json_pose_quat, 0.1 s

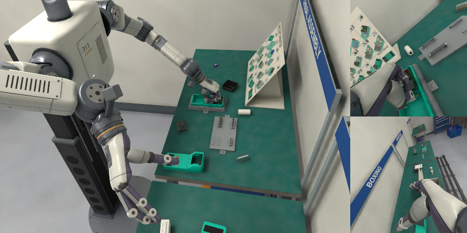R 490 -462 502, 83 4 -56, -11 -97 -23, 96, tips 15 -12 123, 21 106 124, 4 106 125, -13 107 122, -28 104 102. L 471 366 28, 1 0 -100, -100 -3 -1, 0, tips 18 -39 104, 20 -52 105, 7 -44 67, -10 -40 60, -21 -39 54. Camera 618 -739 961, -23 70 -68, 97 22 -9
{"right": {"position": [0.490, -0.462, 0.502], "rotation": [0.076, -0.877, 0.103, -0.463], "gripper": 0.096, "thumb": [0.015, -0.012, 0.123], "index": [0.021, 0.106, 0.124], "middle": [0.004, 0.106, 0.125], "ring": [-0.013, 0.107, 0.122], "little": [-0.028, 0.104, 0.102]}, "left": {"position": [0.471, 0.366, 0.028], "rotation": [0.002, -0.716, 0.698, -0.004], "gripper": 0.000, "thumb": [0.018, -0.039, 0.104], "index": [0.020, -0.052, 0.105], "middle": [0.007, -0.044, 0.067], "ring": [-0.010, -0.040, 0.060], "little": [-0.021, -0.039, 0.054]}}

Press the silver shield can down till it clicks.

{"right": {"position": [0.491, -0.461, 0.503], "rotation": [0.076, -0.877, 0.103, -0.462]}, "left": {"position": [0.469, 0.366, 0.036], "rotation": [0.000, -0.716, 0.698, 0.000], "thumb": [0.018, -0.034, 0.106], "index": [0.019, -0.059, 0.108], "middle": [0.007, -0.044, 0.072], "ring": [-0.010, -0.040, 0.062], "little": [-0.021, -0.039, 0.056]}}
